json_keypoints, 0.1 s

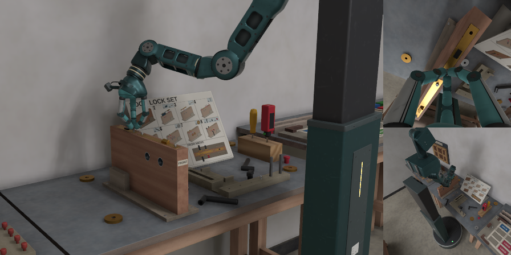R 496 236 234, 0 0 -100, -16 -99 0, 4, tips 0 -11 151, 9 5 152, -9 5 152. Base. Camera -689 1244 592, 66 -72 -23, -74 -68 0
{"arm": {"points": [495.9, 236.7, 354.5, 498.0, 248.0, 234.4, 494.1, 224.3, 234.5], "thumb": [0.0, -11.1, 151.3], "index": [8.5, 4.9, 151.7], "middle": [-8.6, 5.0, 151.6]}, "base": [0.0, 0.0, 0.000]}

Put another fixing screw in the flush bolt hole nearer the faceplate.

{"arm": {"points": [495.5, 236.4, 349.6, 497.3, 245.8, 229.6, 494.0, 226.0, 229.7], "thumb": [0.0, -5.1, 148.3], "index": [3.0, -0.6, 148.2], "middle": [-3.6, -0.5, 148.1]}}
